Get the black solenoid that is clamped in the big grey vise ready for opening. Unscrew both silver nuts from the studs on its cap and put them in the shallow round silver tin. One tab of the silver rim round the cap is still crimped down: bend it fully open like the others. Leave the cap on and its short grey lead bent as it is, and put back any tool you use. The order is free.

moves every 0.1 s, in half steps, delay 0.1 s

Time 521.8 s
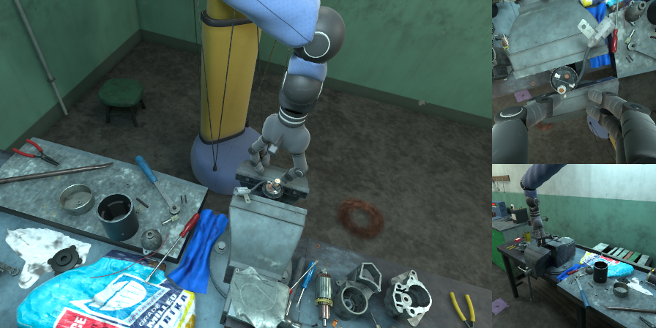C550 R539644368500600500417500555047t500465676i515534678m485534678e448515410

R482494499
R489496516
R501496520
R503496524
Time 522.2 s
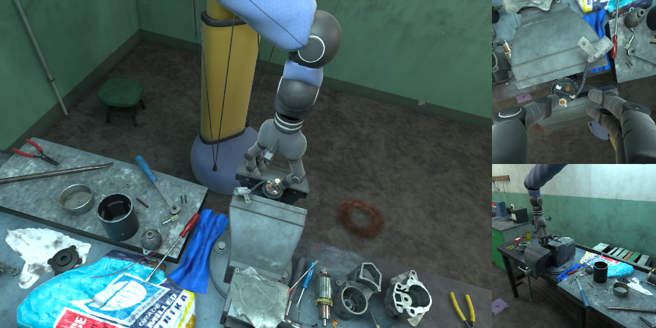C550 R536644365500600500417500555050t500462677i515534678m485534678e447514411

R499498524t500503500
R493498522t500504500
R487498518t500505500
R482498511
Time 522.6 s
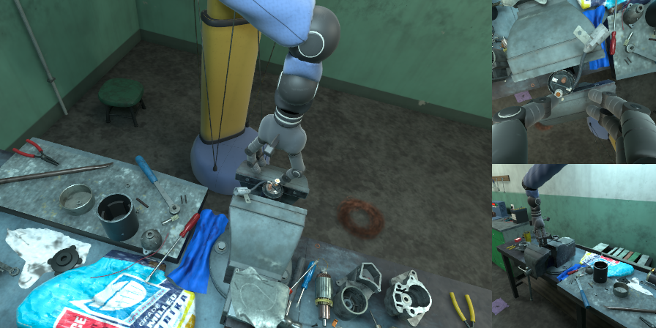C550 R536644369500600500416500555050t500462677i515534678m485534678e445514411

R480498509t500505499
R486498514t500505499
R501498518
R528498505t500499500
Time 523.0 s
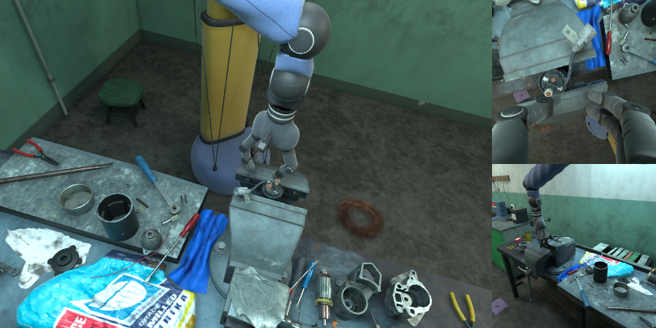C550 R533644371500600500416500555045t500466676i515534678m485534678e441515412

R546496485t500498500
R533496463t500497500e546500485
R503496454e526496493
R485494473e500502500
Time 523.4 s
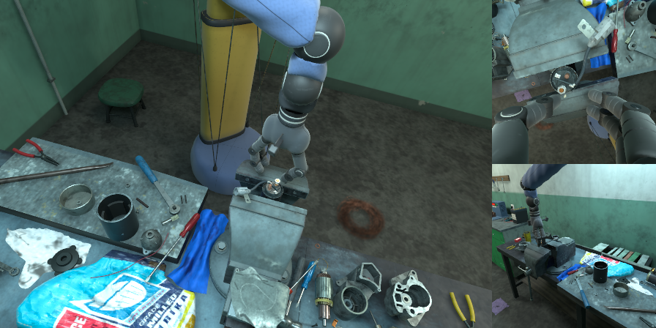C550 R539644368500600500417500555047t500465676i515534678m485534678e449514410

R480494499
R489496516
R501496522
R505498524t500502500
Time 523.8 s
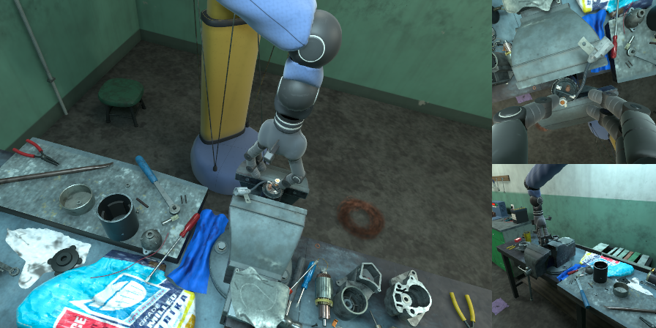C550 R536644365500600500417500555050t500462677i515534678m485534678e447514411

R499498522t500503500
R491498520t500504500
R485496518
R482496513t500505499
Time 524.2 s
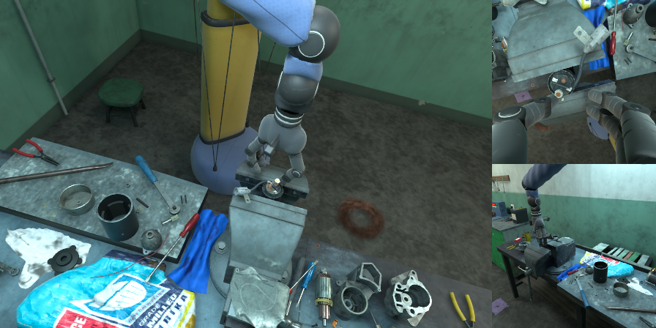C550 R536644369500600500416500555050t500461677i515534678m485534678e445514411

R482498509
R488498514t500505499
R501498516
R528498503t500499500
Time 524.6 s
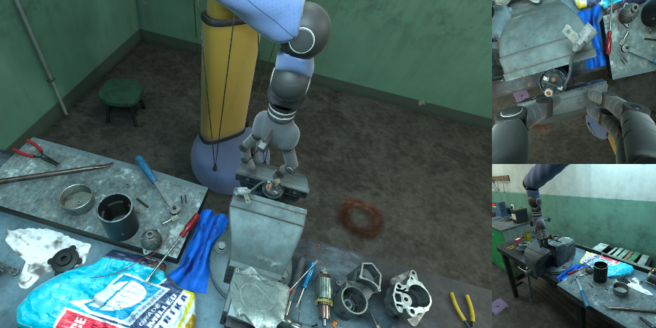C550 R533644372500600500416500555046t500466676i515534678m485534678e441514412

R544496485t500498500
R531496463
R505496454e524498493
R495496470
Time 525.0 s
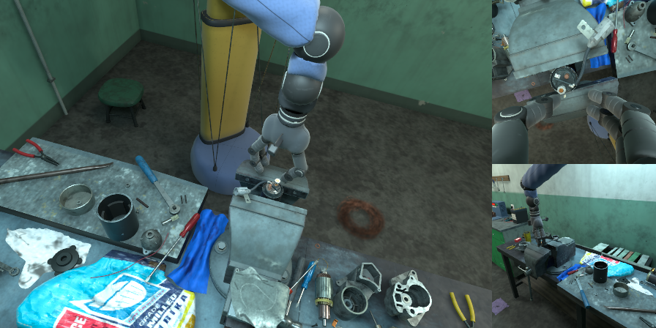C550 R539644368500600500417500555047t500465676i515534678m485534678e448515410

R496494492
hold
hold
hold
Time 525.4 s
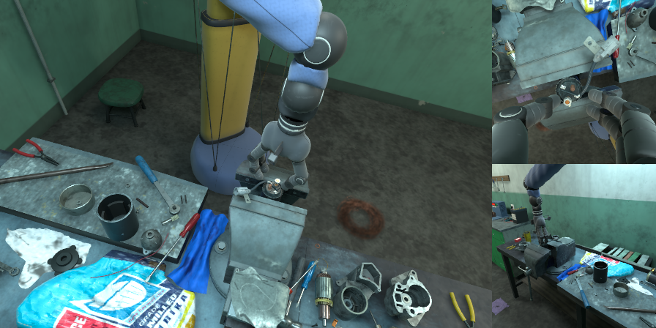C550 R538644364500600500416500555047t500465676i515534678m485534678e449514410

hold
R492496506
R484496509
R489496516
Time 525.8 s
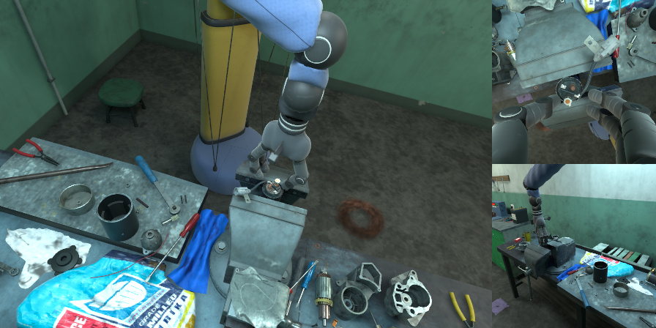C550 R538644364500600500416500555047t500465676i515534678m485534678e449514410

R501496522
R503498524
R499498522
R493498522t500503500
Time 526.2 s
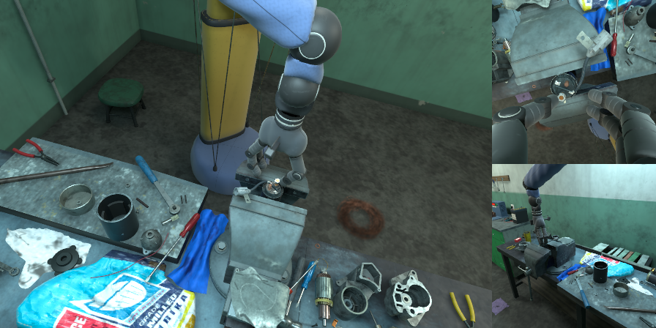C550 R537643367500600500417500555050t500462677i515534678m485534678e446514411

R487496520t500504500
R482496513
R482498509
R488498512t500504499
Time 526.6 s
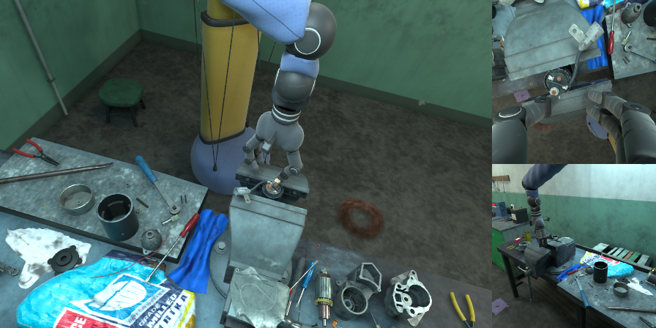C550 R535643371500600500416500555049t500463677i515534678m485534678e443514412

R501498516
R528498505t500501500
R544496485t500498500
R531496463
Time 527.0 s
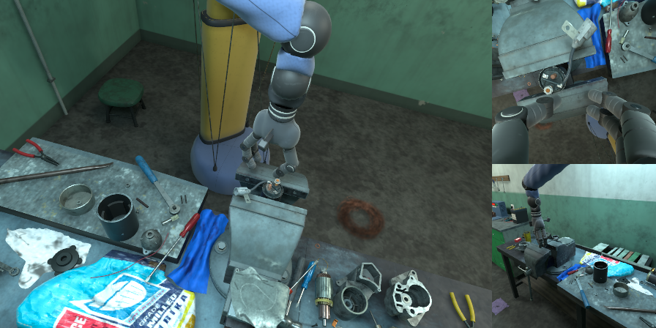C550 R535644372500600500416500555045t500466676i515534678m485534678e443514412

R505496454
R487496474e500500500
R480494499e488500504
R489494516e488500504
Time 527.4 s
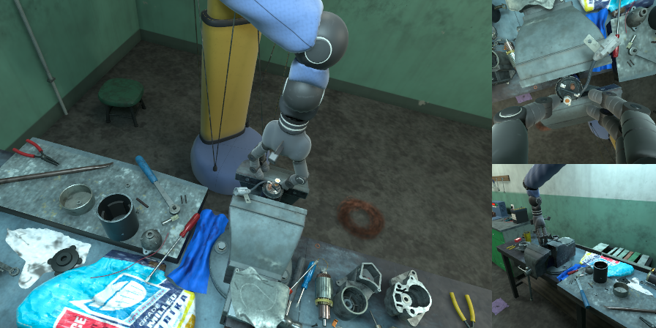C550 R538644364500600500417499555048t500464676i515534678m485534678e448514410

R501496522
R505498524t500502500
R499498522t500503500
R491498520
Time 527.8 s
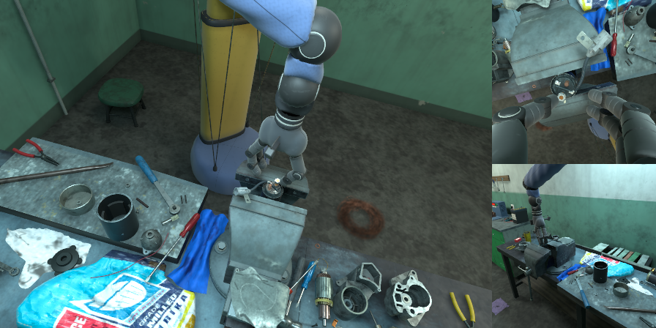C550 R537643367500600500417500555050t500462677i515534678m485534678e447514411

R485498518t500504500
R482498513
R482498509t500505499
R488498514
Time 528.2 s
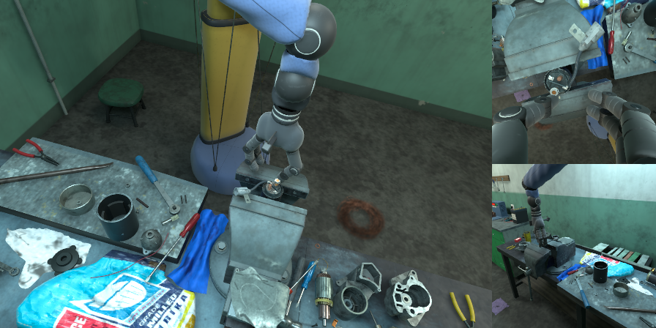C550 R535643371500600500416500555049t500462677i515534678m485534678e443514412

R501496516
R526496503t500499500
R545496483
R533496463t500498500
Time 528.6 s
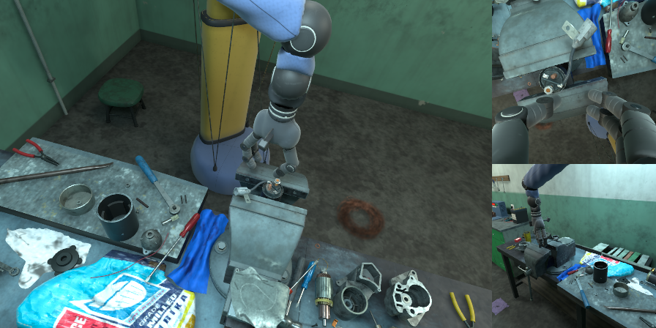C550 R535643372500600500416500555046t500466676i515534678m485534678e443514412

R507496454
R493496470
hold
hold
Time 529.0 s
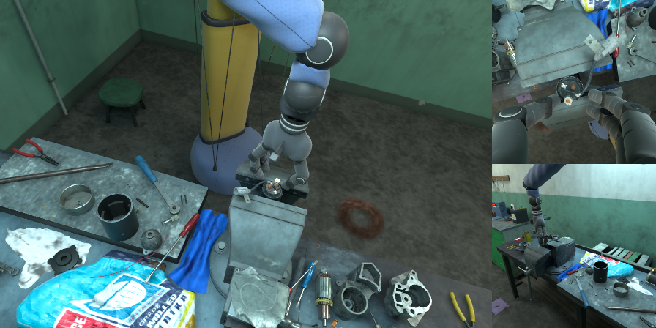C550 R539644364500600500417499555047t500464676i515534678m485534678e449515410

hold
hold
hold
hold
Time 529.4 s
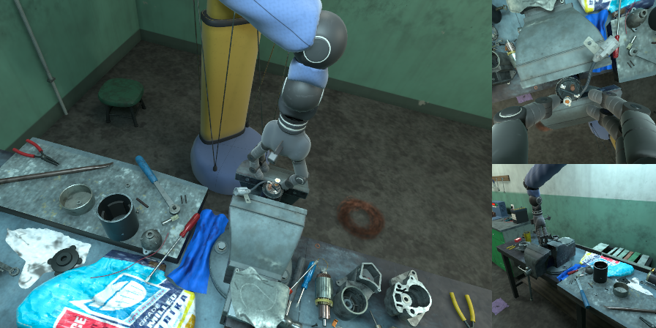C550 R538643364500600500416500555048t500464676i515534678m485534678e449515410

R500496502
hold
hold
hold
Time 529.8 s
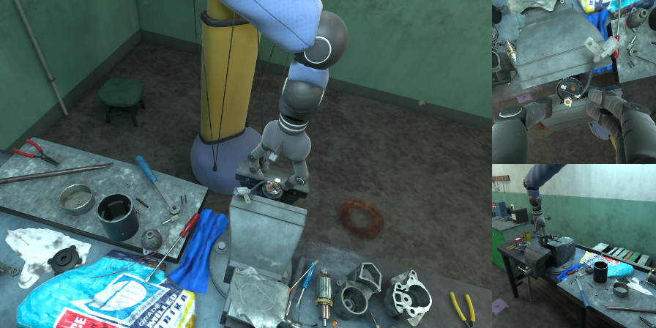C550 R538643363500600500417500555048t500464676i515534678m485534678e449515410

R492496508e494498502
R484496513500498500500e490494504
R489496518e488498504
R499498522e498506500
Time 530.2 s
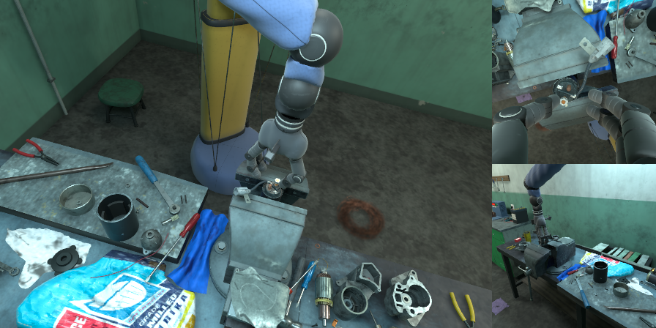C550 R536643365500600500416500554049t500463676i515534678m485534678e447513411

R501498524t500502500e498508500
R497498524t500503500
R491498522t500504500
R487498518t500505500
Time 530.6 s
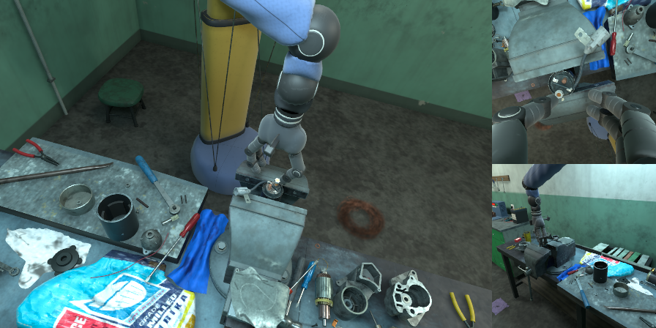C550 R536643369500600500416500554051t500461677i515534678m485534678e445513411

R482498513
R480498511t500506499
R488498514
R501498516
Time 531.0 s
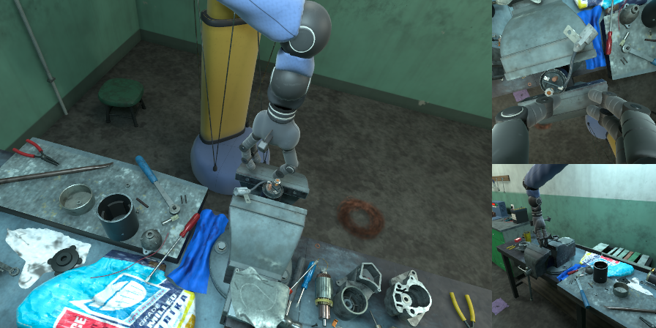C550 R533643371500600500416500554046t500466677i515534678m485534678e442514412

R528498505t500499500
R544496485t500497500
R531496465
R503496454
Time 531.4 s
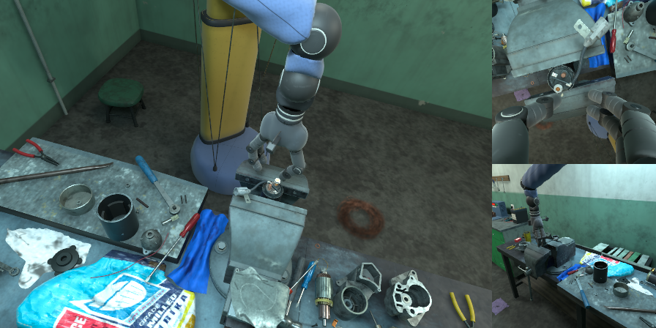C550 R538643370500600500416500554046t500465676i515534678m485534678e446514411

R485496471
R480494499
R491494516
R503496522
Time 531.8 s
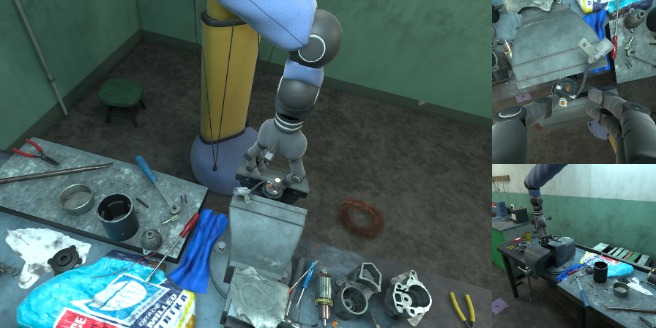C550 R536643365500600500416500554050t500462677i515534678m485534678e447514411

R505498524t500503500e500496500
R499498524t500504500e494498502
R491496522t500505499
R485498518
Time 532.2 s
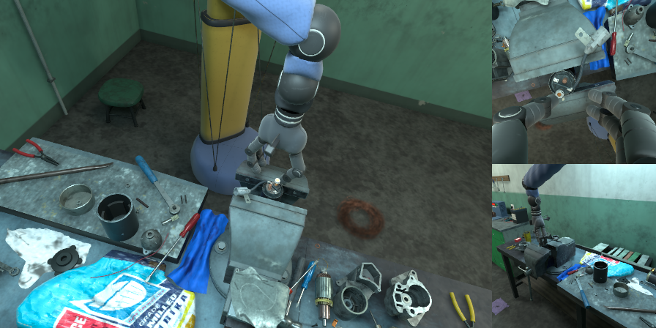C550 R536643369500600500416500554050t500462677i515534678m485534678e446513411

R482498511t500505499
R482498509
R490498514
R503496518
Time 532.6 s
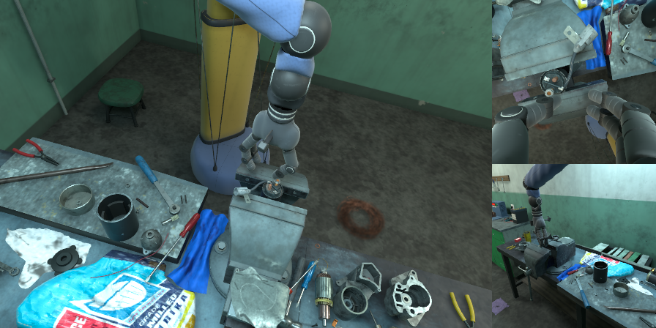C550 R533643371500600500416500554045t500466676i515534678m485534678e442514412

R528496505t500498500
R544496485
R531498465
R503498454
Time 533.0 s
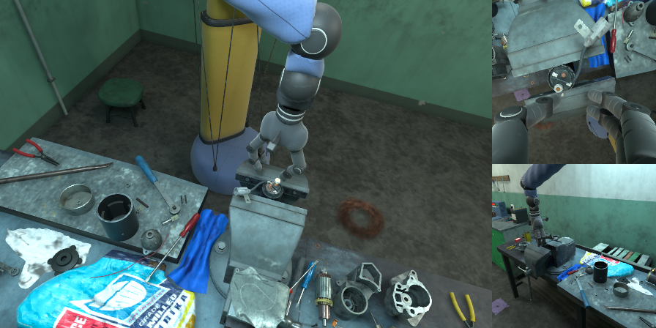C550 R539643370500600500416500554047t500465676i515534678m485534678e446514411

R485494471
R480494499
R489494516
R503496522
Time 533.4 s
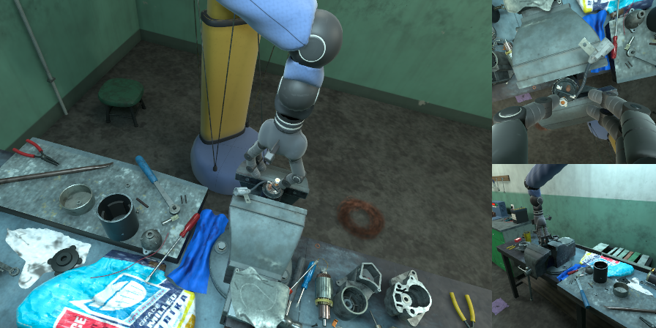C550 R536643365500600500416500554050t500462677i515534678m485534678e447514411

R505496524t500503500e500498500
R499498524t500504500e494498502
R491498522
R485498518t500504499
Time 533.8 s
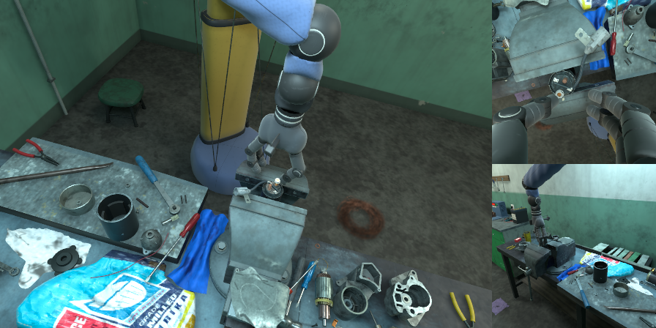C550 R536643369500600500416500554050t500462677i515534678m485534678e445513411

R482498513t500505499
R482498509
R488498514
R501498518t500502500
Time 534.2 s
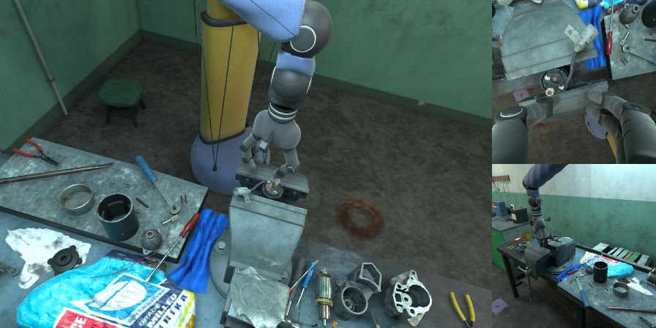C550 R533643371500600500416500554046t500466676i515534678m485534678e442514412

R526498505t500499500
R544496485t500498500
R531496463
R503496454t500498500
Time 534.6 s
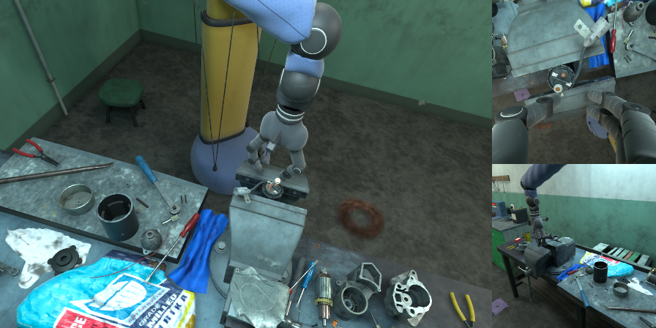C550 R539643370500600500416500554046t500465676i515534678m485534678e446514411

R485496473
R482494499
R491494516e494500502
R503494522e500500500
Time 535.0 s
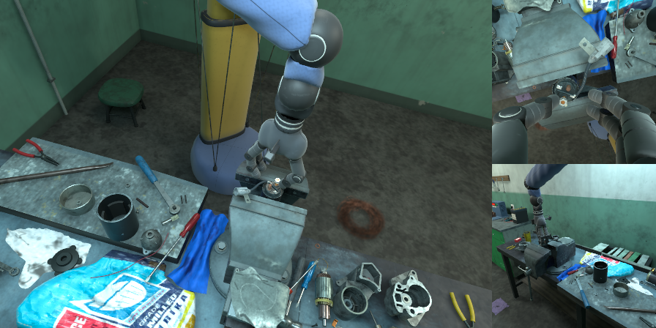C550 R536643365500600500416500554049t500462677i515534678m485534678e447514411

R503496524t500503500
R497498522
R491498520t500504500
R487498518t500505500
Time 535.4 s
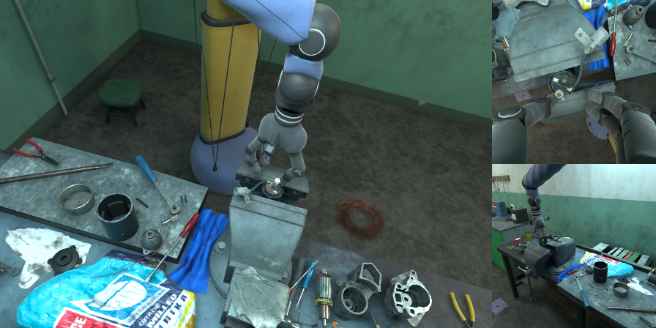C550 R536643369500600500416500554050t500462677i515534678m485534678e445514411

R482498513
R482498509t500505499
R490498514
R501498518
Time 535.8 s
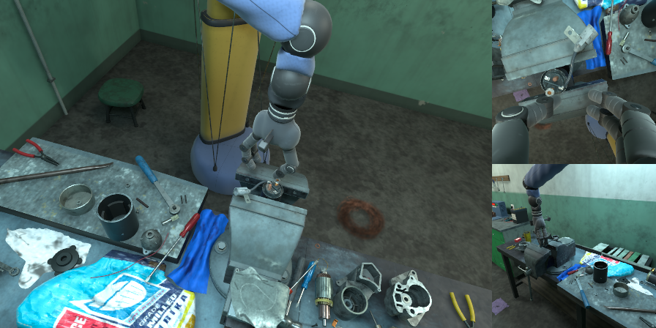C550 R533643371500600500416500554046t500466677i515534678m485534678e442514412

R526498505t500499500
R545496483t500498500e551500484
R531496463t500497500e546500485
R505496454e524500493
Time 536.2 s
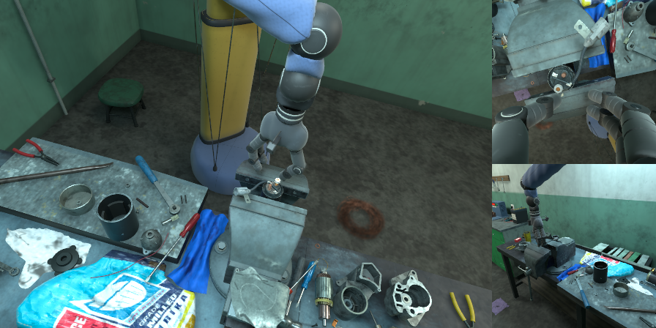C550 R539643369500600500416500554046t500466676i515534678m485534678e446514411

R485496473
R480494499
R487496518
R501496522
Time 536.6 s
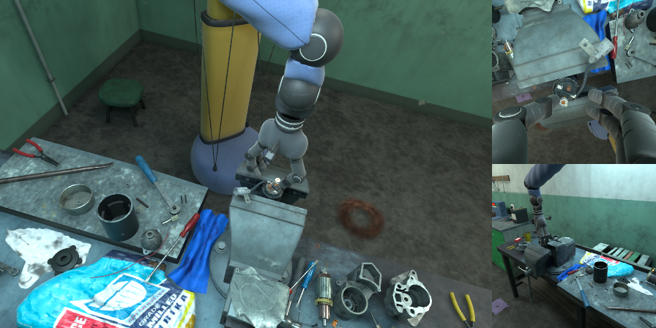C550 R536643365500600500416500554049t500463676i515534678m485534678e447513411

R505498524t500503500
R499498524t500504500
R491498522t500504500
R487498518t500504500
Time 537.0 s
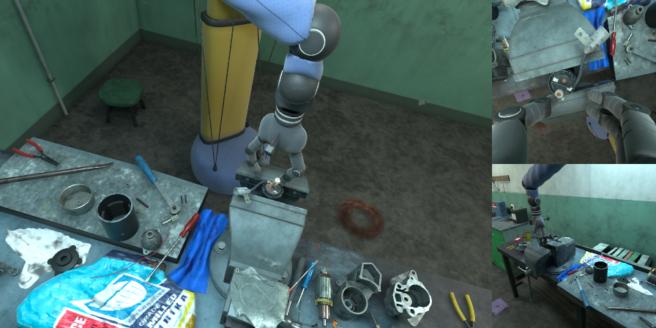C550 R536643369500600500416500554050t500462677i515534678m485534678e446513411

R484498511t500505499
R482496509
R490496514
R503496516
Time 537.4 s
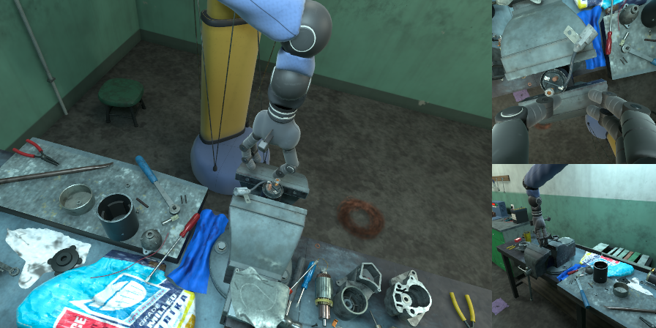C550 R533643371500600500416500554045t500466676i515534678m485534678e442514412

R528498503t500499500
R544496485t500498500
R531496465
R505496454
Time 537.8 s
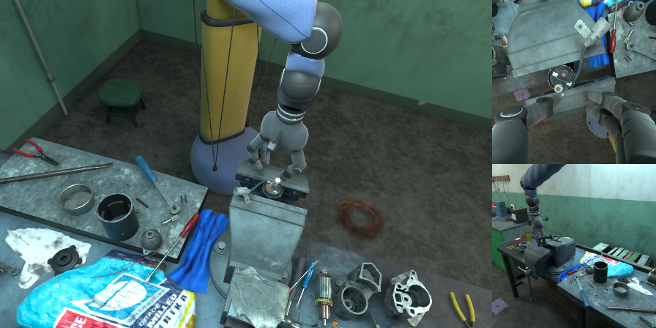C550 R539643370500600500416500554046t500465676i515534678m485534678e446514411

R493496468
Rt500499500
hold
hold
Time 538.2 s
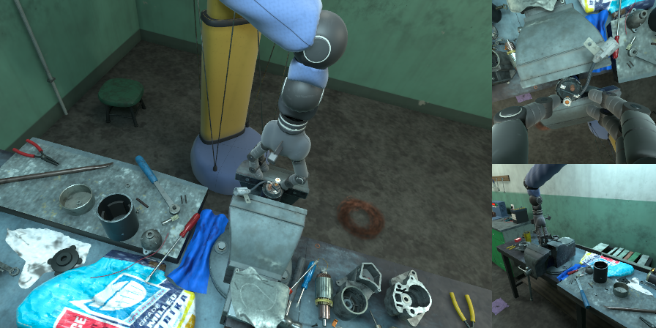C550 R538643364500600500416500554047t500464676i515534678m485534678e449514410

hold
hold
R492496506
R486496510e488498504
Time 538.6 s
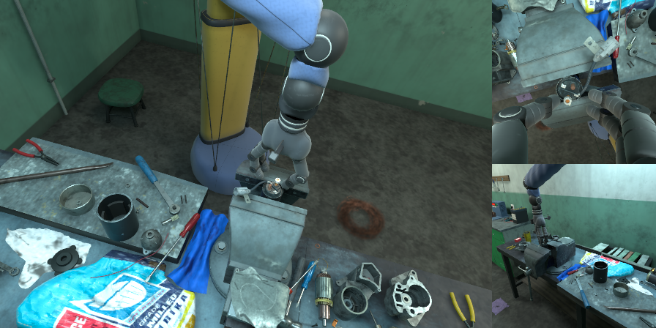C550 R538643364500600500416500554048t500464676i515534678m485534678e449514410

R491496516
R501496522
R501498524
R497498522t500503500
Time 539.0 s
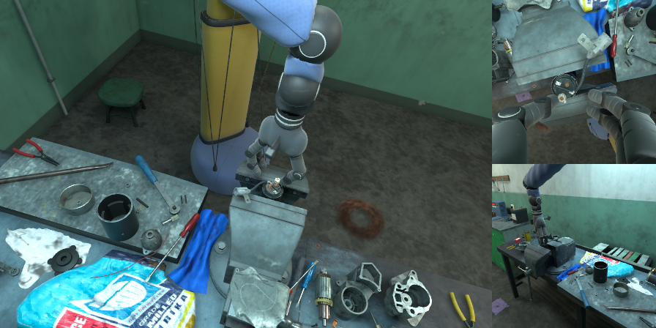C550 R537643367500600500416500554050t500462677i515534678m485534678e446513411

R491498522
R487498518t500504500
R484498513t500504500
R482498509t500505500
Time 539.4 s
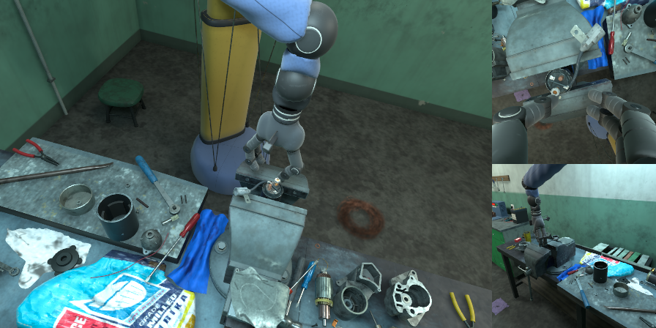C550 R535643370500600500416500554050t500462677i515534678m485534678e444514412

R488498514
R501496516
R526496503t500499500
R544496485t500498500
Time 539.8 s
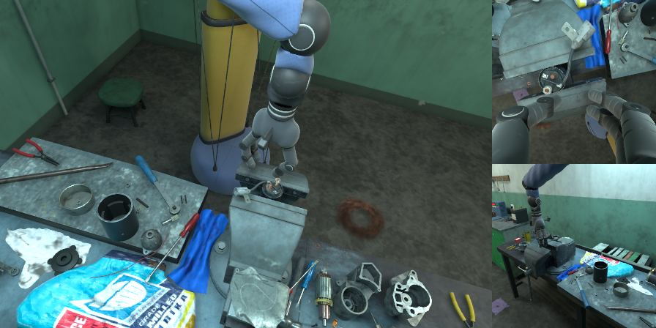C550 R534643372500600500416500554045t500467677i515534678m485534678e441514412

R531496465e546500485
R503496454
R485494471
R480496499
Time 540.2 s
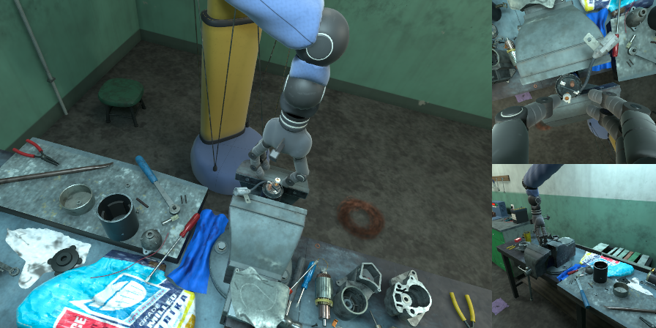C550 R538643364500600500416499554047t500465677i515534678m485534678e449513410

R489496516
R503496522
R505498524t500502499
R499498524t500503499
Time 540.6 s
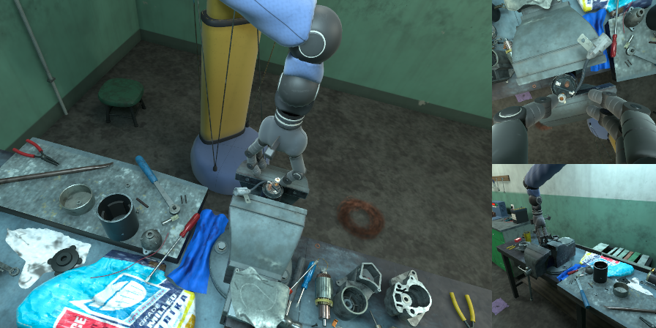C550 R537642367500600500416500554050t500462677i515534678m485534678e446513411

R491498522t500503499
R487496518t500504499
R484496511
R482498509t500504499
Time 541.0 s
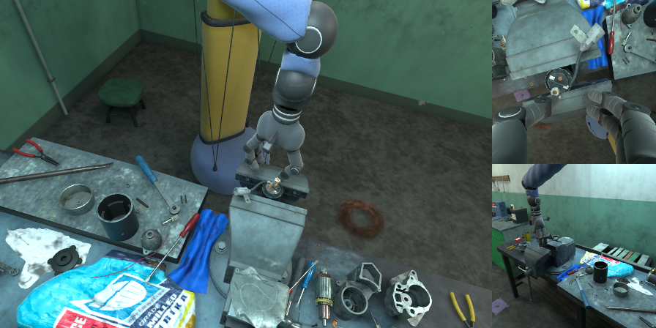C550 R535643370500600500416500554049t500463677i515534678m485534678e444514412

R490498514
R501496516
R526496503t500499500
R544496485t500498501e551500484
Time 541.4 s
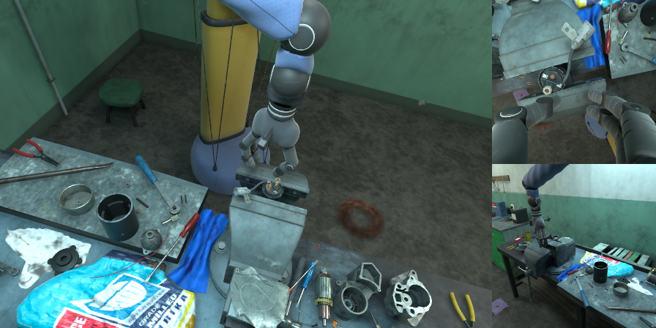C550 R533643372500600500416500554046t500466676i515534678m485534678e441514412

R533496465e546500485
R505496454e524502493
R485496473
R480494499
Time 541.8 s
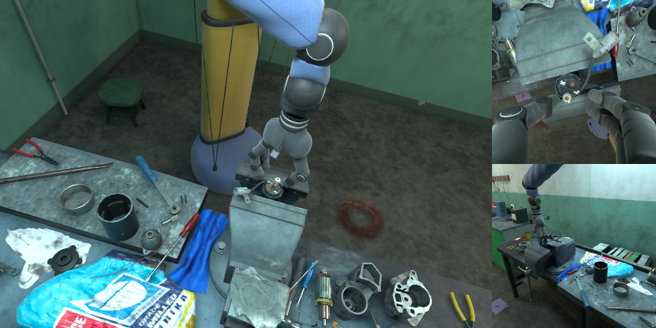C550 R538643364500600500416499554048t500464677i515534678m485534678e449513410

R487496516
R501496522
R505498524
R499498522t500503499
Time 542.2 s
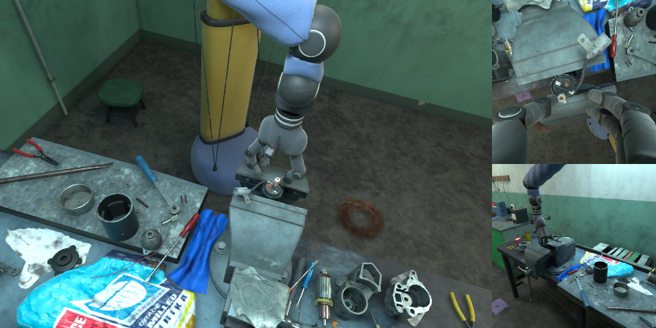C550 R537642367500600500416500554050t500461677i515534678m485534678e446513411

R491498520t500504499
R487496518t500504499
R484496513t500504499
R482498509t500504499
